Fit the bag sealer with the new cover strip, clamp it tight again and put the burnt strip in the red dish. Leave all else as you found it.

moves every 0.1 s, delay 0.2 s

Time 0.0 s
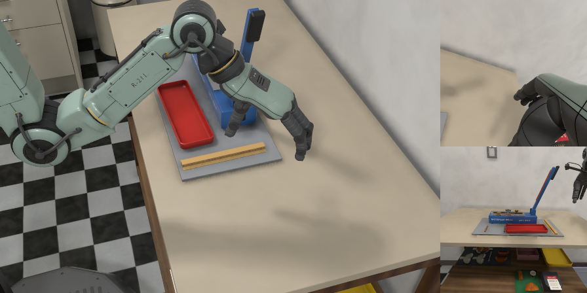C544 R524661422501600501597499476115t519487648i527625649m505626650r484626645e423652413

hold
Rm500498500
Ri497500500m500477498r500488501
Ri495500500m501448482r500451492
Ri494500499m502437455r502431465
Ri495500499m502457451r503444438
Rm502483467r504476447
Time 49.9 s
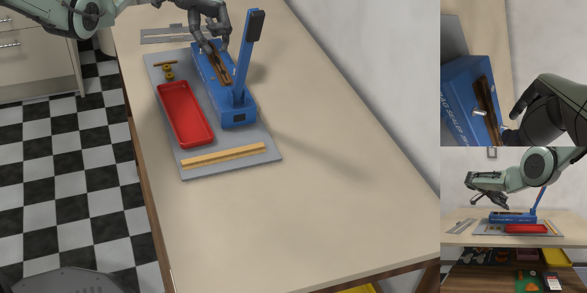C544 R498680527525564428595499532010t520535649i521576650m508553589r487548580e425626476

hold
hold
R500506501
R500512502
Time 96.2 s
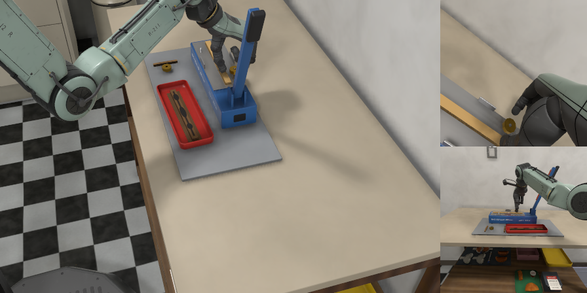C544 R510683513498600500595502530025t519526648i519588650m508552590r487549580e427647438

R490500510
R482500515
R489501501
R499502482
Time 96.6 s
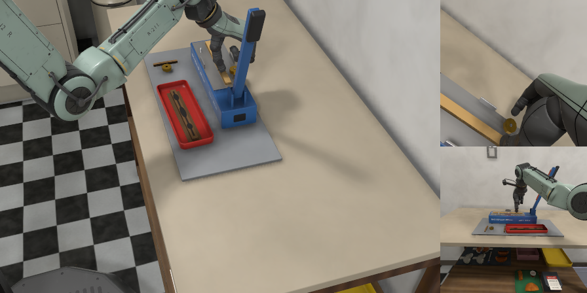C544 R509683514498600500595502530024t519526648i520586650m508552590r487549580e426647439

R500501474
R494502473
R485504479i499495499
R480505490i500494499
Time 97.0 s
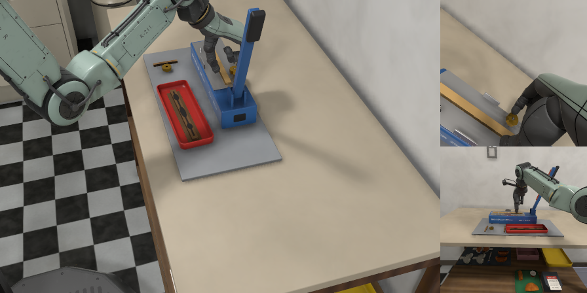C544 R505683513499600500595501531025t519526648i520590650m508552590r487549580e424648435

R487502506i500495500
R497501517i500499500
R504500522
R508499523i499504501
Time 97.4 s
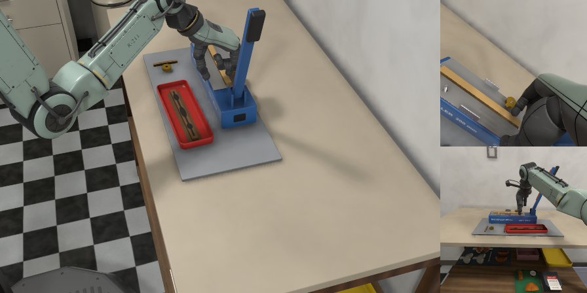C544 R499683506499600500595501530023t519526648i520585649m508552590r487549580e419650430

R515499517i499507501
R521501509i499509502
R522501497i499509501
R519498488500498500500i499502500
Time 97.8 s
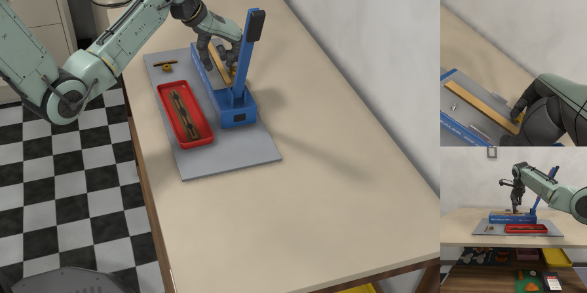C544 R501683515499600500595502530021t519526649i520580649m508552590r487549580e423648438

R510498491499486501500i500498500
R504500497499473502500
R501502501499468502500i500498500
R501502501498467502500
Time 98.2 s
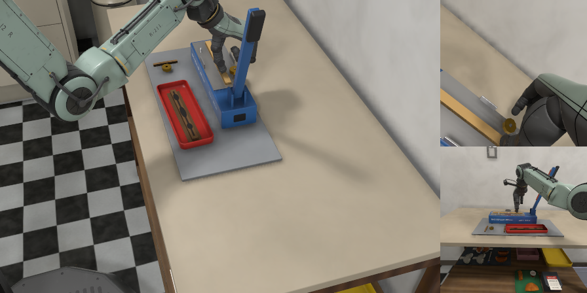C544 R509683513497600498592503539024t519526648i519587650m508552590r487549580e428646438

R501502501498467502500
R501502501498466502500
R501501501498466503500
R501501501499475502500
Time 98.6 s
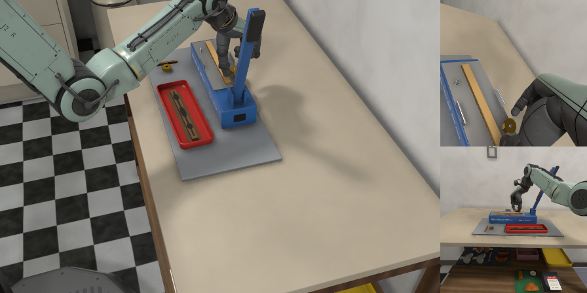C544 R510684514497600493561507579024t519526648i520586650m508552590r487549580e433645437

R501500500500489501500
hold
hold
Ri500498500
